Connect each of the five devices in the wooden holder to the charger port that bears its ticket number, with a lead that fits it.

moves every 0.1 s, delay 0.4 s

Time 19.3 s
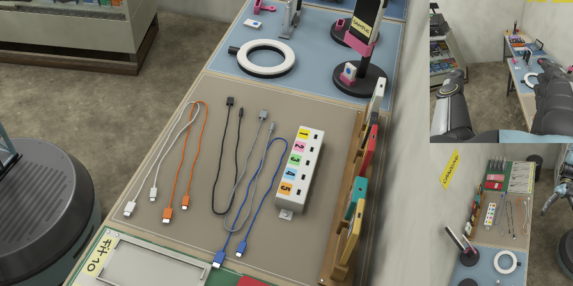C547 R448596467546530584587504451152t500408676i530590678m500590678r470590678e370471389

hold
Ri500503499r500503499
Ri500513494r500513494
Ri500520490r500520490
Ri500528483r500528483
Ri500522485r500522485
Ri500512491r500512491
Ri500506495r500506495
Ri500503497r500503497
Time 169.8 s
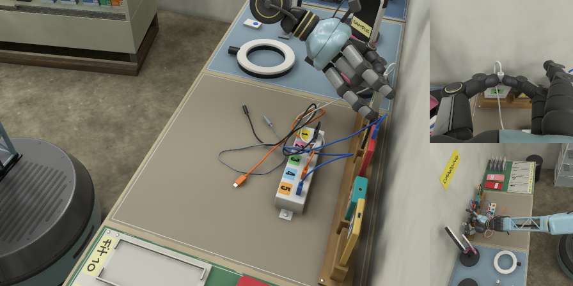C547 R585639426583538458460487409005t500483659i530594676m500512661r470594676e439557503

R499502500
hold
R500503499
R500504499
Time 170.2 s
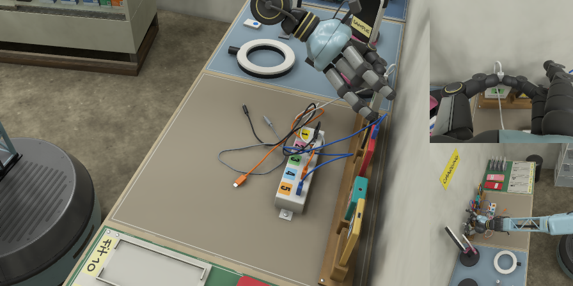C547 R585640426583538458460487409005t500484659i530594676m500512661r470594676e439557503

hold
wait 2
R500504499
hold
R500506499
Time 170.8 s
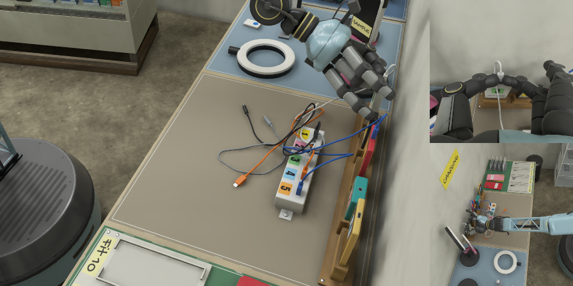C547 R585640426583537458460487409005t500484659i530594676m500512661r470594676e439557503

R500507499
R499508499
hold
R499509498
R500510498
R499511498
R499512498
R499512498
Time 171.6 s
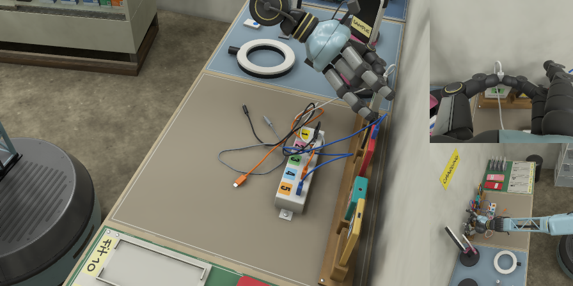C547 R585640426583537458460488409005t500484659i530594676m500512661r470594676e439558503

R499509498
R499509498
hold
R499511498
hold
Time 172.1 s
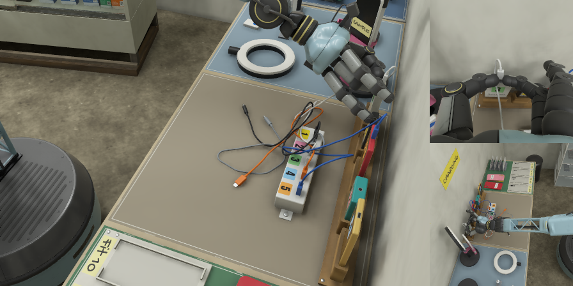C547 R585642426583537458460488409005t500483659i530594676m500511661r470595676e440559503

R499512498
hold
hold
R499513497500499501500
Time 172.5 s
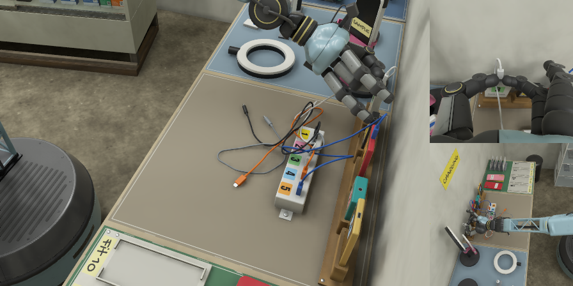C547 R585642426583537458460488409005t500483659i530594676m500511661r470595676e440559503

R499513497500498501500
R499513497501496502500
R499513497501495502500
R500512497501494502500
R501512497501493502500e503491474
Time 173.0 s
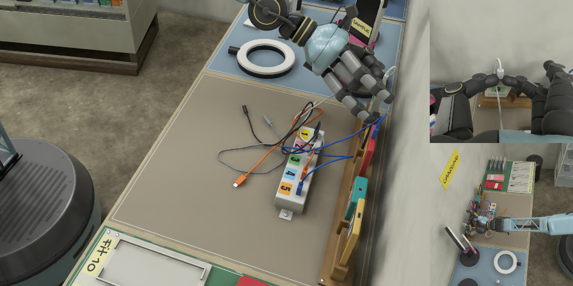C547 R585642426584537460461488409005t500483659i530594676m500511660r470595676e440558501

Re503496481
R502513498500499500500
R502513498500502500500t500524483
R501513498500503500500
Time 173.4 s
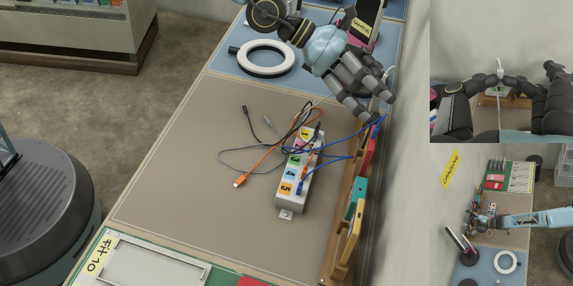C547 R584642426586539466468488406005t500483660i530594676m500511660r470598675e440552494

R500513498500502500500
hold
R500514497501498501500
R500514497501497501500
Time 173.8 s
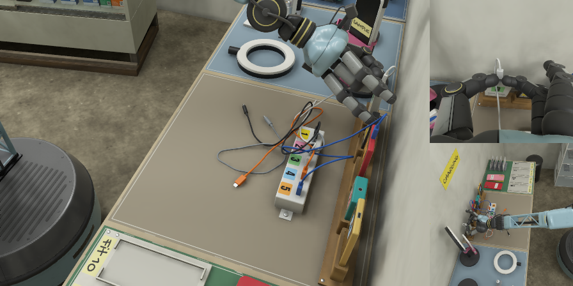C547 R585642426585538462464488407005t500483660i530594676m500511660r470597675e440555498

R499515497
R500516498
R500517498
R500518498
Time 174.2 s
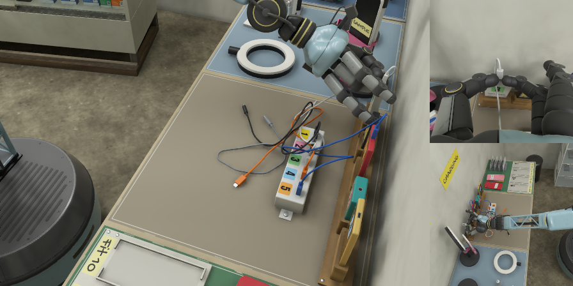C547 R585642426585537464466488407004t500483660i530594676m500511660r470597675e440554497

R500519497
R500520497
R500521497
R499522497
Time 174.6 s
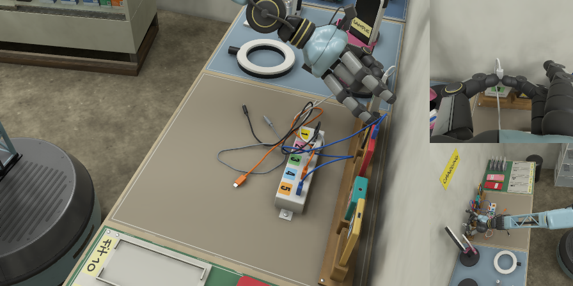C547 R585642426585537464466488407004t500483660i530594676m500511660r470597675e440554497

R502503499
hold
hold
Rt500525481m500477486
R501504499
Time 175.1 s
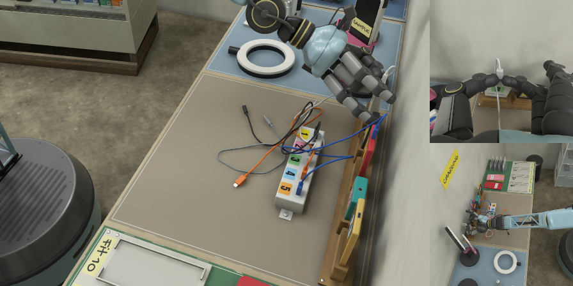C547 R585642426585537464466488407004t500483660i530594676m500511660r470597675e440553497

hold
R501503500
R501501500501499500500m500476486
R501499500
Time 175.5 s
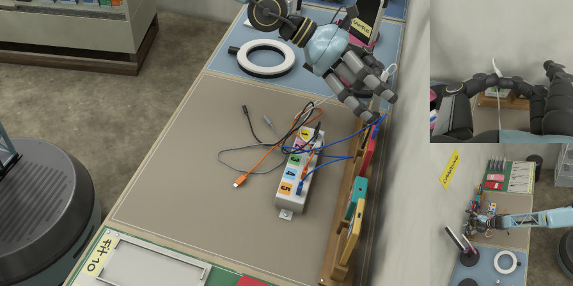C547 R585641426585538464466487407000t500484661i530594676m500502653r470597675e440553496

R501497500
R501497500t500526480m500476485
hold
hold
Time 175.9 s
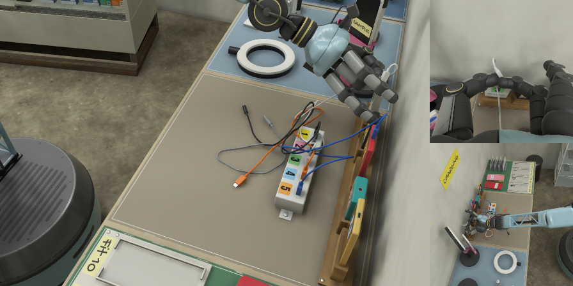C547 R585641426585539464466488407000t500484661i530594676m500502653r470596675e440552495

hold
hold
hold
hold
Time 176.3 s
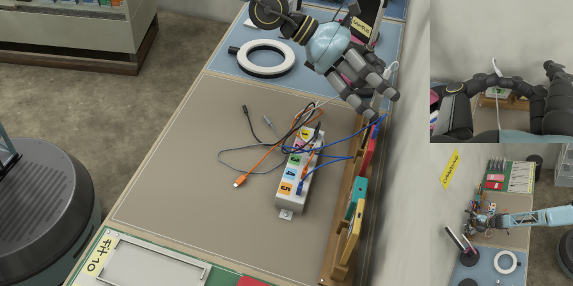C547 R586640426585539465467488406000t500484661i530594676m500502654r470595676e440551495

Rt500525481i500502499m500477486r500501499
Rt500517487i500512494m500487494r500511494
Rt500506493i500517491m500503503r500523486
Rt500500496i500522486m500512506r500521487
Ri500516489m500513507r500516489
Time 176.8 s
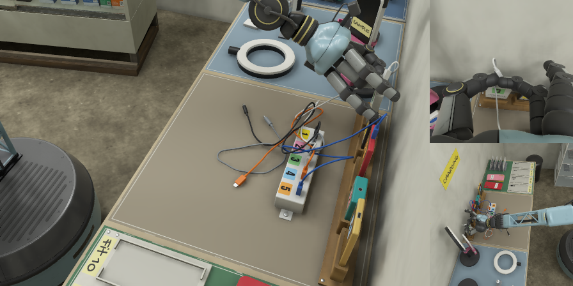C547 R586640426585538465467488406000t500484662i530595676m500502654r470595676e440551494

Ri500514490r500510493
Rm500504502r500507495
Ri500505496r500504497
Rm500499499
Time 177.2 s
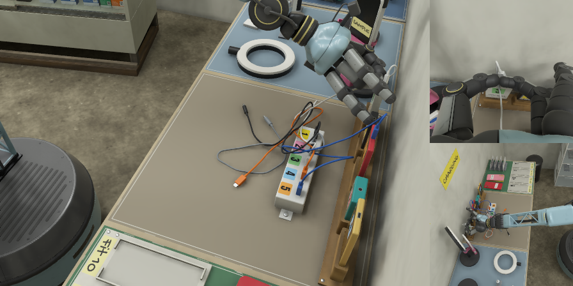C547 R586640426585538465467488406003t500485658i530616664m500511659r470617663e440551494

hold
hold
hold
hold
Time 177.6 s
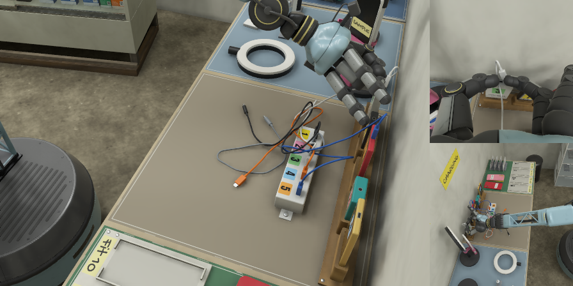C547 R586640426585538465467488406007t500484657i530625657m500515660r470624657e440551494

R500499499498503502500t500498500m500501500
R501499498495506504500t500495500m500505500
R502498499492508505500
R502497499491510506500
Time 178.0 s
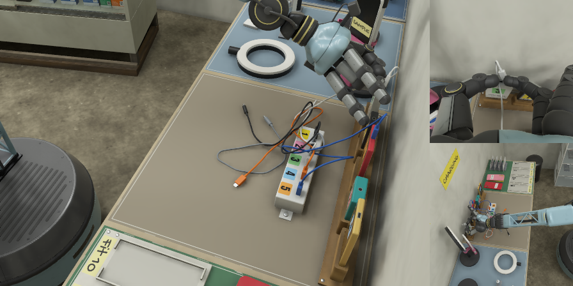C547 R586640426585539464466488407007t500484658i530625657m500514660r470625657e440551494

R502496500491510506500
R502497502492509505500
R501498501494506503500
hold
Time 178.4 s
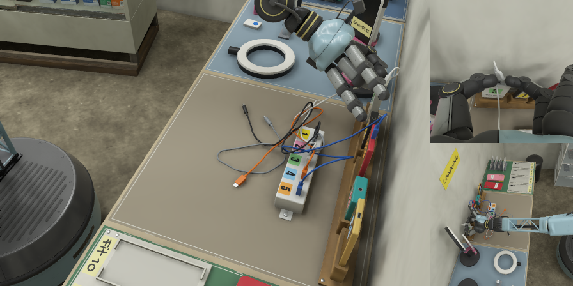C547 R586640425577541451457475413016t500479658i530625657m500519660r470625657e439564507

R500499500
hold
hold
hold
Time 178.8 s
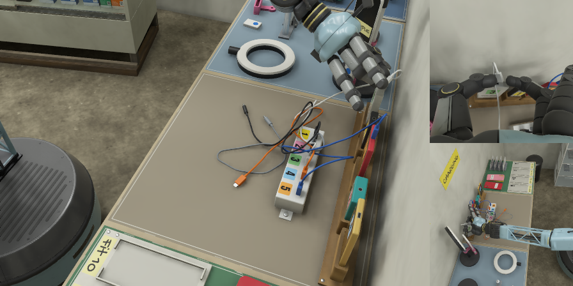C547 R586639426571541443453468418016t500479657i530625657m500519660r470625657e439577515

hold
hold
hold
hold
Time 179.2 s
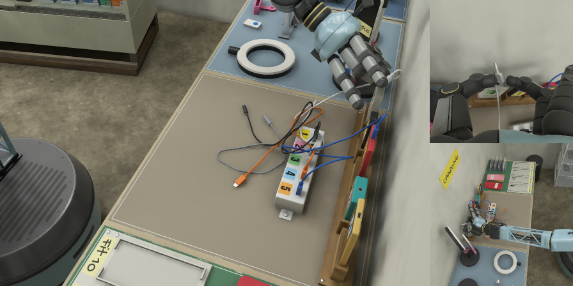C547 R587639426572541443453468418017t500479657i530625657m500519660r470625657e439578515

hold
hold
hold
hold
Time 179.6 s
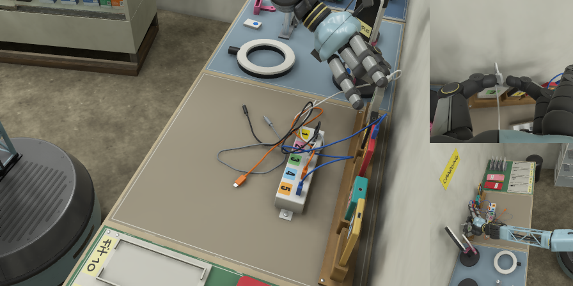C547 R587639426572541443453468418017t500479657i530625657m500519660r470625657e439578515

hold
hold
hold
R501500499499502500500
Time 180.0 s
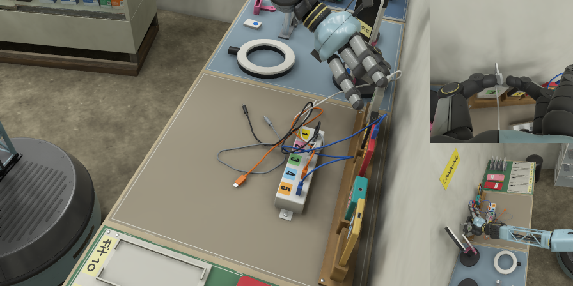C547 R587639426572541443453468418017t500479657i530625657m500519660r470625657e439578515

R502501499498503500500
R502502501497504500500
R502500501497504500500
hold
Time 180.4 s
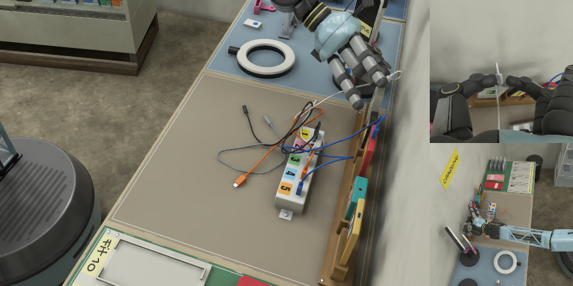C547 R587639425571540442452468418017t500479657i530625657m500519660r470625657e439579516

hold
hold
R500500500
hold
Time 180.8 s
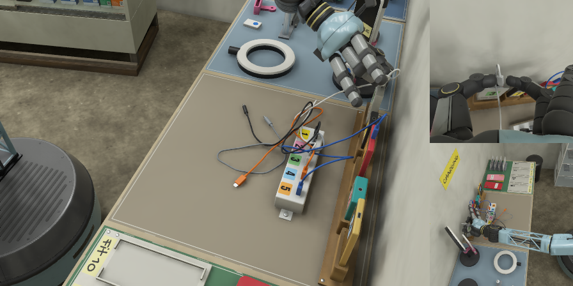C547 R587640426568539438449465422017t500479657i530625657m500519660r470625657e439587517

hold
hold
hold
hold
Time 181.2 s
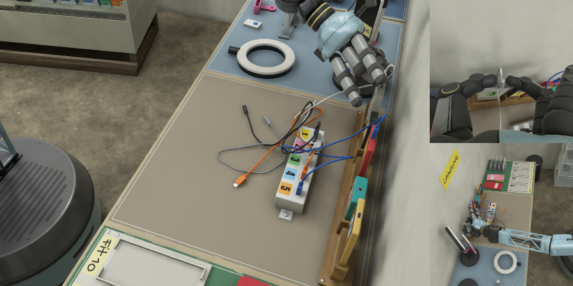C547 R588640426568539438449465422017t500479657i530625657m500519660r470625657e439588517

R499500500499502498500
R498500500499504497500
R498501502498506495500
R497499502497509493500
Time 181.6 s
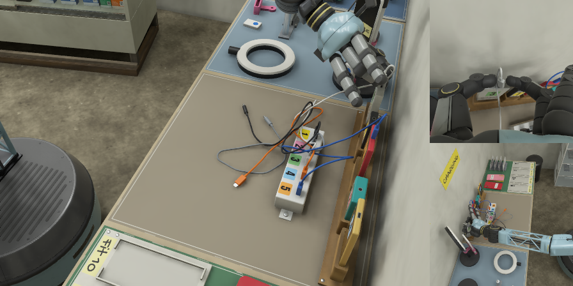C547 R587640426568539438449465422017t500479657i530625657m500519660r470625657e439588517

R497501502497510491500
R497500503497510491500
R497500502497508493500
R498500501497505495500
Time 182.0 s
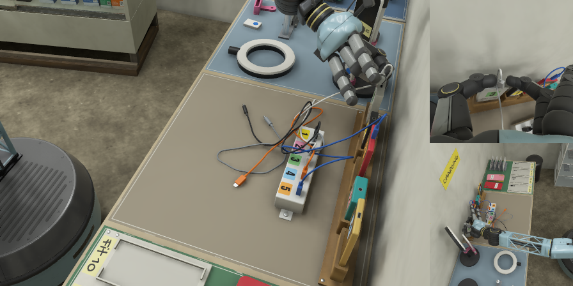C547 R586640426565533431440467428017t500479657i530625657m500519660r470625657e437599519

R499500500498503497500
hold
R500499500500500500500
hold
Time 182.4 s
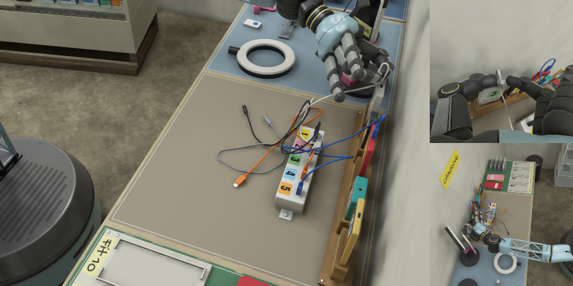C547 R585640427559524423429471436017t500479657i530625657m500519660r470625657e436613518

hold
hold
hold
R498500500t500505500m500497500
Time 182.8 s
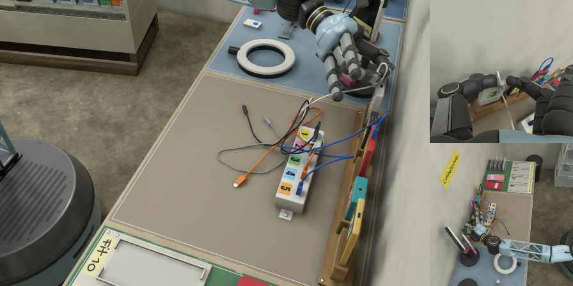C547 R585640427559523422428471437017t500479657i530625657m500519660r470625657e436613517

R497501501t500506500m500495500
hold
Rt500504500m500495500
Rt500503500m500495500
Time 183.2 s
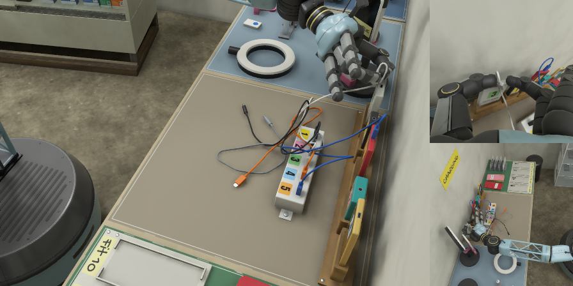C547 R585640427559523422428471437014t500481658i530625657m500518660r470625657e435613517

Rt500503500m500495500
Rt500503500m500495500
Rt500504500m500495500
Rt500504500m500495500
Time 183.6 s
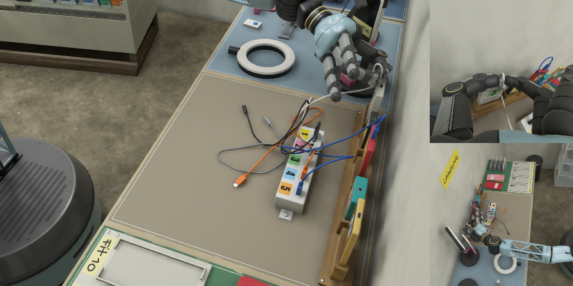C547 R585640428559523422428471437003t500486658i530625657m500512660r470625657e435614518

Rt500504500m500495500
Rt500505499m500494499
Rt500502498m500496497
Rt500505496i500497503m500492494r500497502
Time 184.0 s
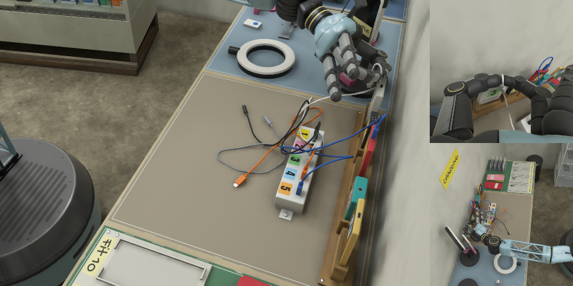C547 R585640428559523422428471437000t500488659i530625657m500508661r470625657e435614518

R498499501501498500500t500507495i500493506m500488492r500493506
R494498501502496500500i500491507r500492506
R488497503503493500500t500508496i500492506r500492506
R481499504504490501500i500492506m500488493r500492506
